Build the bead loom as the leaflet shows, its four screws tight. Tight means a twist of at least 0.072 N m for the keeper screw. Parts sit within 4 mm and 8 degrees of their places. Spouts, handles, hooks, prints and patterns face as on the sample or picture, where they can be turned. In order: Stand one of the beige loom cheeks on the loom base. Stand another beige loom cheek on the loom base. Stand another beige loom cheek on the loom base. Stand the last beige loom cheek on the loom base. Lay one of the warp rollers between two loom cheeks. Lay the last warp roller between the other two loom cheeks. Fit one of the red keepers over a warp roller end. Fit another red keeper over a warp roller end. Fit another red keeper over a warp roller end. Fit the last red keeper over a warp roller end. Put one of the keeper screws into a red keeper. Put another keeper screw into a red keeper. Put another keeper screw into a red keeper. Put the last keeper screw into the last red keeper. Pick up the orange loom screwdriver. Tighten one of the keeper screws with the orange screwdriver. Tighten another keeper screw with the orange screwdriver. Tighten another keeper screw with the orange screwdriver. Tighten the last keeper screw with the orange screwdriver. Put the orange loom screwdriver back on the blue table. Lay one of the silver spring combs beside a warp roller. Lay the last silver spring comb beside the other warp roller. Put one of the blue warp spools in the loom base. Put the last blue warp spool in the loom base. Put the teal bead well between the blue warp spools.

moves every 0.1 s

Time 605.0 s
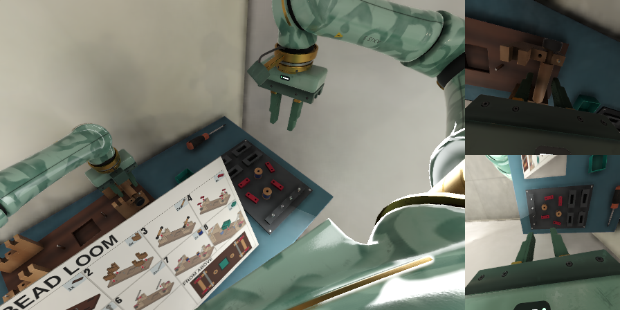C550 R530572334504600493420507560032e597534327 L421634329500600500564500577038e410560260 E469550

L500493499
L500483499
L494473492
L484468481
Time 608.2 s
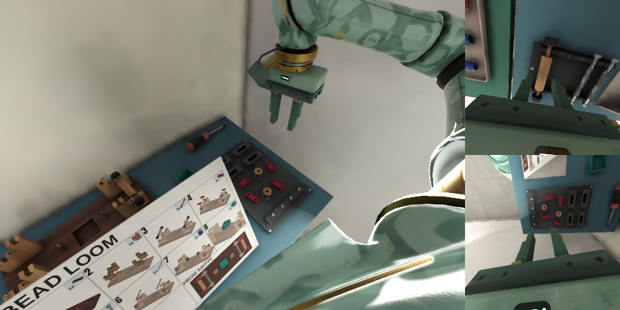C550 R530572335504600493420507560032e597534328 L396638204499600500573500568038e388531153 E469550

L500515500500499500500
L500517500
L500515500
L500509500
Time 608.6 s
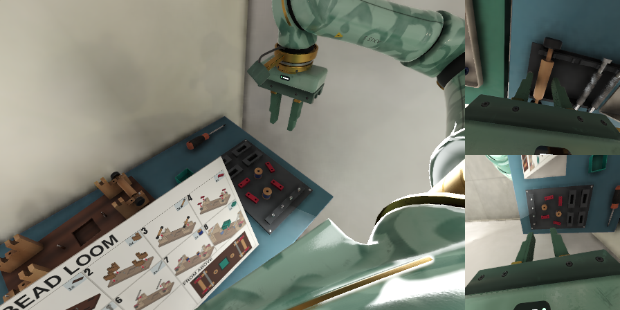C550 R530572334504600493420507560032e598534328 L396644205499600500573500569038e386535157 E469550

L500504500
hold
hold
L500500499500500500462
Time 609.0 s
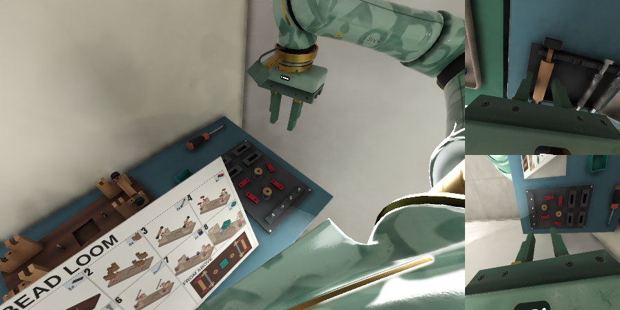C550 R530572334504600493420507560032e597534328 L396645205499600500573500569038e385536157 E469550

hold
hold
hold
hold
L499493502
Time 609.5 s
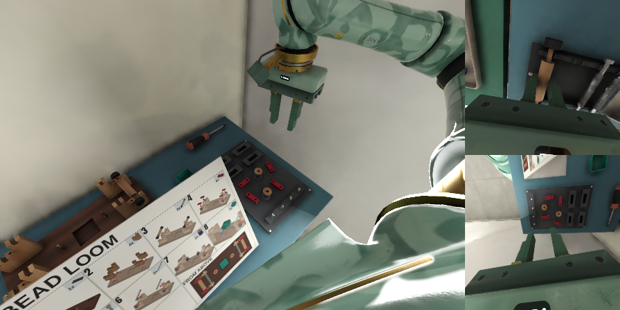C550 R530572334504600493420507560032e597534328 L396645204499600500573500569021e385536157 E469550

L496483506
L486475519500499500500
L474473536500498500500
L467475550500498500500
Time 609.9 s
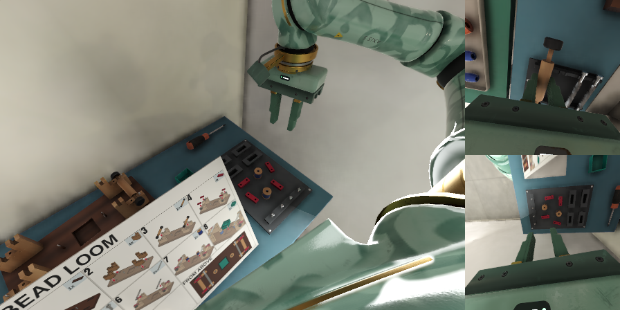C550 R530572335504600494420507560032e597534328 L388634215500600500571500570021e385534157 E469550

L464478558500497500500
L465481562500496500500
L468483564500495500500
L475485567500496500500e483514554
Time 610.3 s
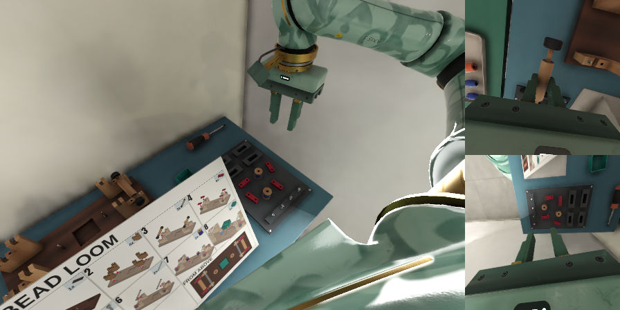C550 R530572334504600494420507560032e598534328 L374627241501600500567500574021e378541172 E469550

L483488570501496501500e486511560
L492494568501497501500e491511560
L501503560500498501500e497514555
L505509543
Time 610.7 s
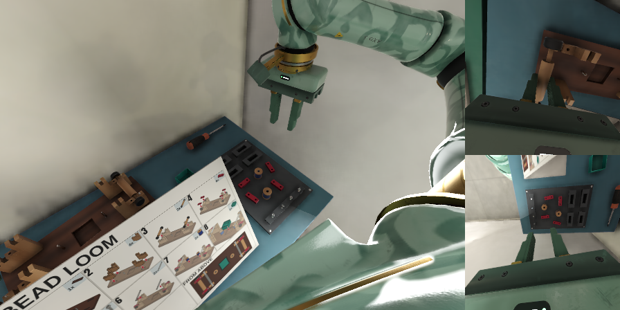C550 R530572334504600494420507560032e598534327 L371624265500600500565500576021e374546196 E469550

L505514523501499500500
L503512508501499500500
L501506501
hold
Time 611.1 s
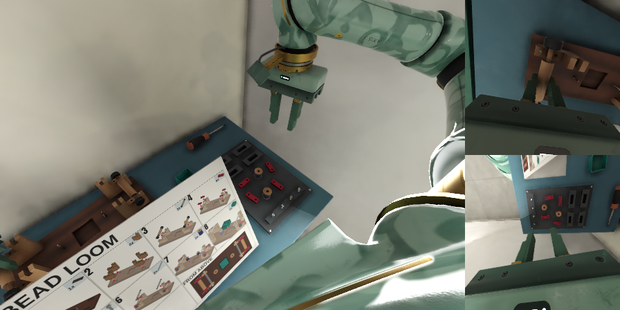C550 R530572334504600493420507560032e598534328 L372629271500600501564499577021e375549203 E469550

hold
hold
hold
L501503499500500501500
L501507499501500501500
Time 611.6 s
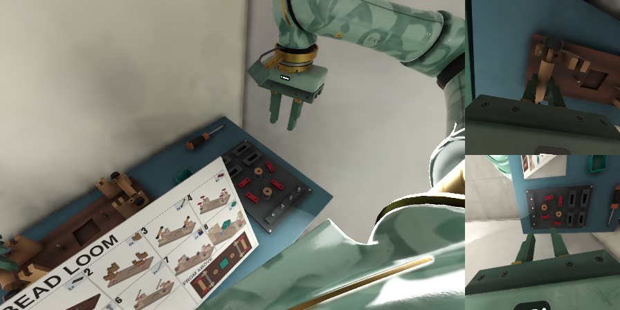C550 R530572334504600493420507560032e598534328 L373630271500600500564500577021e375549203 E469550

L500508500
L499506500
L500506500
L501506499
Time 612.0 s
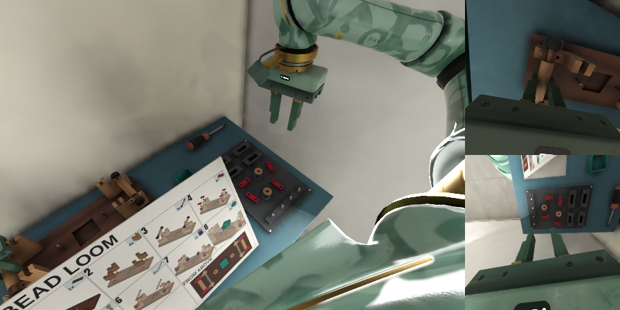C550 R530572334504600493420507560032e598534327 L373633271499600501564499577021e375551203 E469550

L501505499
L500504500
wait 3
L500500500500500500500
hold
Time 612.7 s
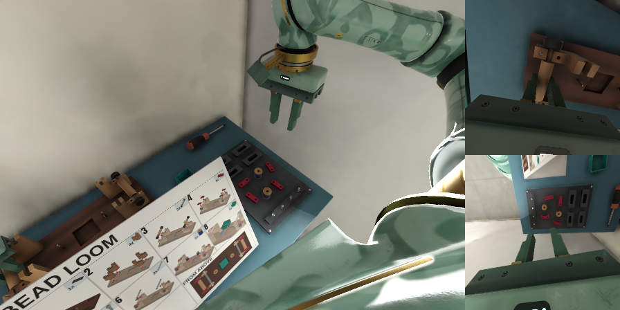C550 R530572334504600493420507560032e597534328 L373634271500600501564500577021e375551204 E469550

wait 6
R500500500500500500494 L500500500500500500511
hold
hold
hold
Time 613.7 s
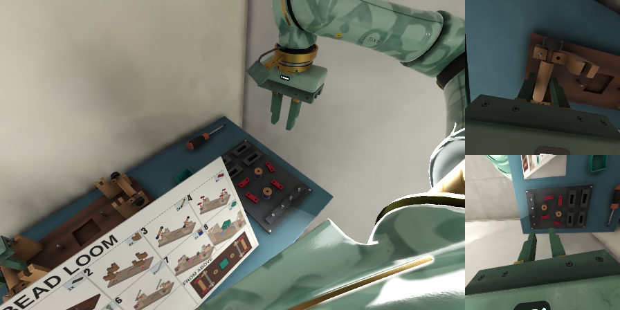C550 R530572335504600493420508560026e597534327 L373634271499600501564500577032e375551204 E469550

R501502500 L500497499
R501511501500503500500 L500490499
R502524503501509500500 L502480499500501500500
R504541506501524501500 L507466496500504500500
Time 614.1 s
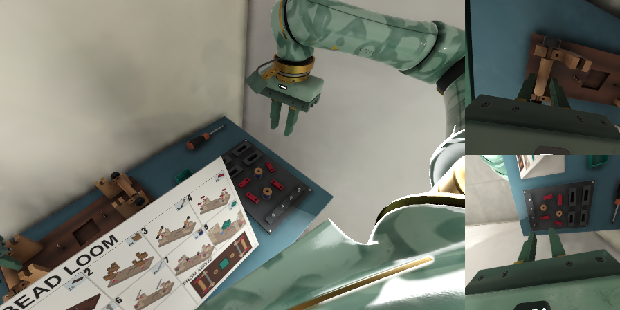C550 R530577335504600493424507564026e598536327 L373630271499600501564500577032e375550202 E469550

R506553508502538501500 L513454491499509499500
R507557509502547500500 L519446487499516498500
R506556508503550500500 L524443484498522498500
R505555509503552500500 L526442482498525498500
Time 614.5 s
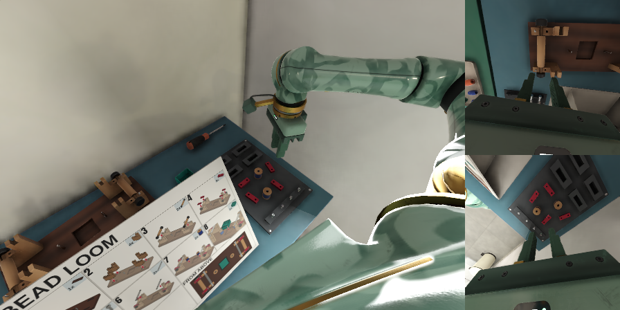C550 R533603339500600495484505599026e602543323 L381606265501600500581499558032e373541195 E469550

R505555509503552500500 L526442481498527497500
R506557509503552499500 L526443481497526497500
R506558509502550499500 L526445482497524498500
R505554508502540499500 L524451484497518499500
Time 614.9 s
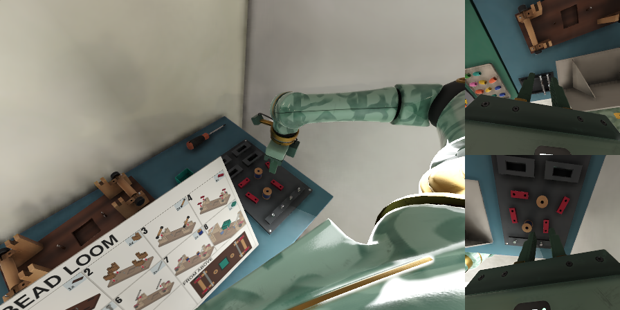C550 R535627343500600498553501585026e602550322 L392583258503600497596498526032e374533190 E469550

R504546506501528499500 L519460487498512499500
R503532504501515500500 L513472490498506499500
R502520502 L508483493
R501509501 L504492497
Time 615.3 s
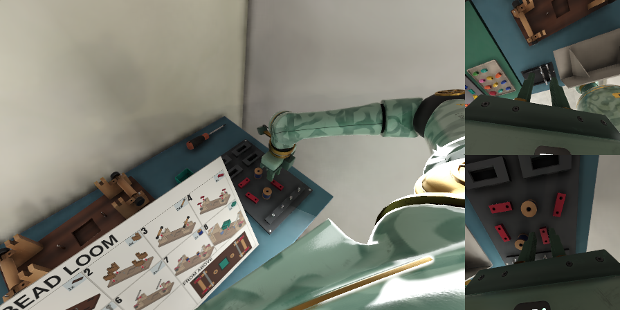C550 R536639344501600499568500574026e599556322 L397573255503600495598498519032e374529189 E469550

hold
hold
R500500500
R500505500
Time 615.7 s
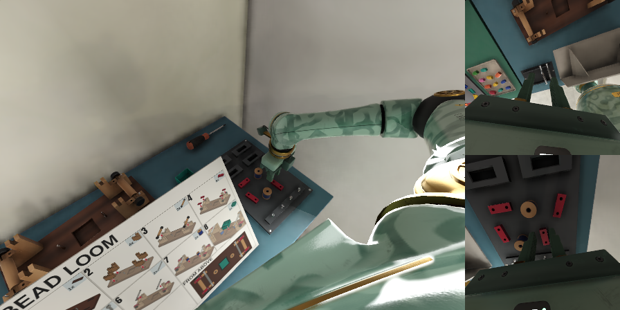C550 R536639345500600500568500574026e599556322 L397573255503600494598498519032e374528189 E469550

R500512500
R500516500
R500516500
R500512500
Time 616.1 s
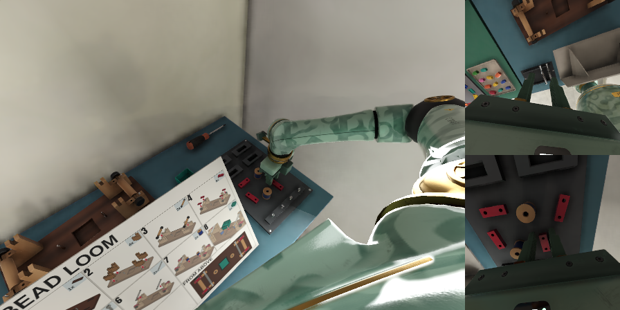C550 R536646345501600500568500574026e597559322 L397573255503600494598498519032e374528189 E469550

R500507499
hold
hold
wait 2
R500500500500500500474
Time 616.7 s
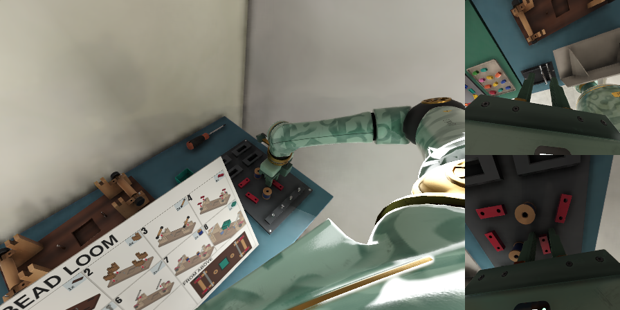C550 R536647345501600500568500574026e597560322 L397573255503600494598498519032e374528189 E469550

hold
hold
hold
R500498500
R497490500500499500500
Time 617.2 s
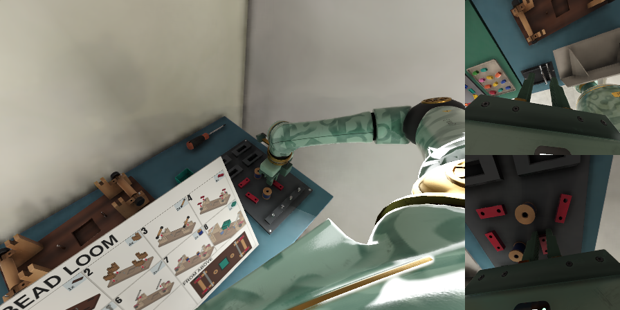C550 R536647345501600500567500574015e597560322 L397573255503600494598498519032e374528189 E469550

R491480501500498500500
R479469504500493500500
R467460506500488500500
R459456507500483499500
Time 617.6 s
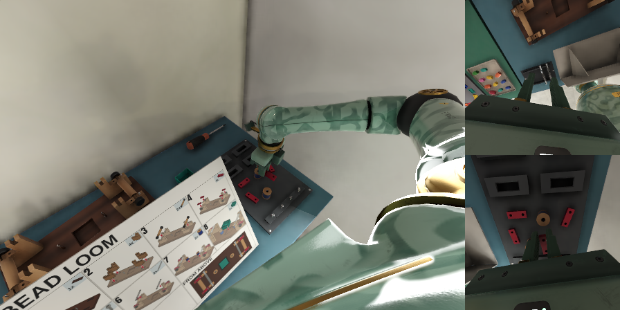C550 R526633347500600500558500582015e594558325 L397573255503600494598498519032e374528189 E469550

R455455508500481499500
R454456509500481500500
R455457508500482500500
R460463507500485500500
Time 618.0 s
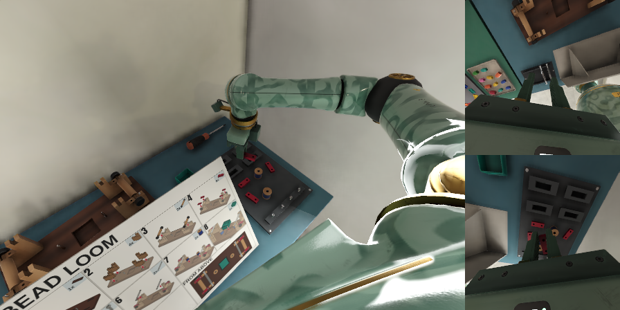C550 R507615350501600500534499594015e579555333 L397573255503600494598498519032e374528189 E469550

R466470506500490500500
R476479504500495500500
R485486502
R493494501
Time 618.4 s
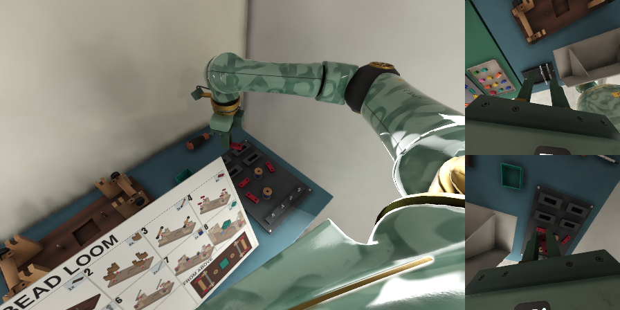C550 R498607351501600500527499596015e569551337 L397573255503600494598498519032e374528189 E469550

hold
R501500500
hold
B500500501
B500503509
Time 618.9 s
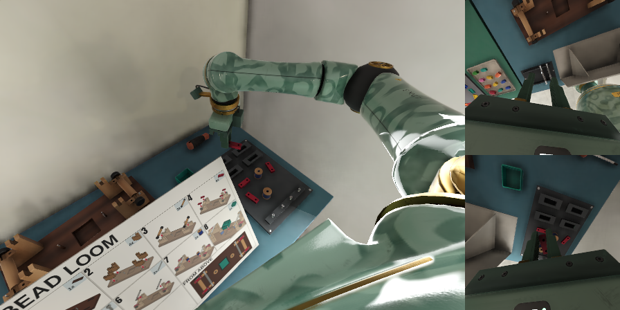C550 R498607352501600500527499596015e569551337 L397573255503600494598498519032e374528189 E469550

B500508525
R499499499 B499514543
B499518557
B498521566
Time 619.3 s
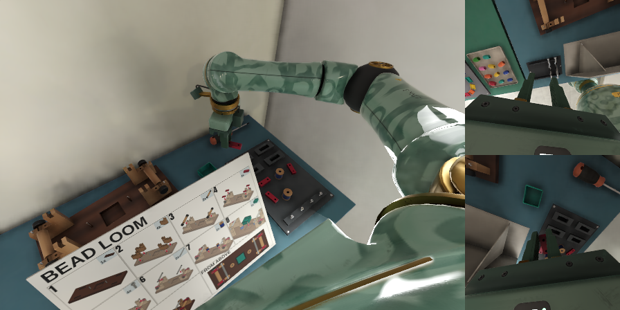C550 R498607352501600500527499596015e572551336 L397573255503600494598498519032e374528193 E469550

B498522569
B498521566
B499518557
B499514544
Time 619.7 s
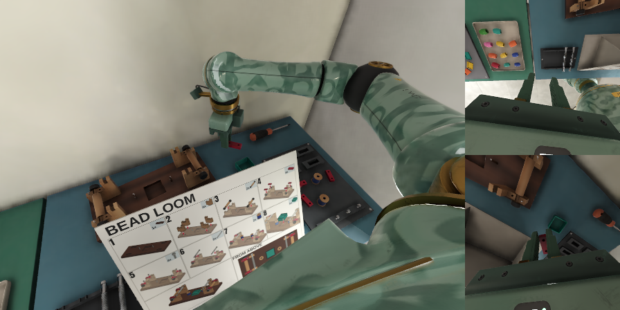C550 R498607352502600500527499596015e569551337 L397573255503600495598498519032e374528189 E469550

B500509527
B500504513
B501504514
B503508528
